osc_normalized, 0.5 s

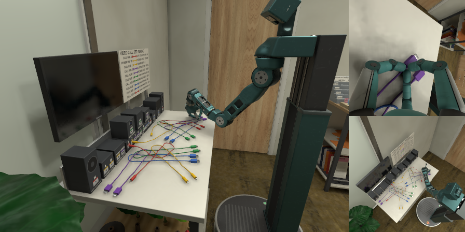R 425 -361 7, -40 -42 -81, -90 32 28, 6, tips 0 -12 138, 10 6 138, -9 5 137. Base. Camera 297 1013 535, 21 -91 -35, -98 -22 -1

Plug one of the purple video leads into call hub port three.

[-0.009, -0.009, -0.002, 0.000, 0.000, 0.000, 1.00, 0.000, 0.015, -0.022, -0.023, -0.016, -0.035, 0.036, -0.020, -0.035, 0.000, 0.000, 0.000]
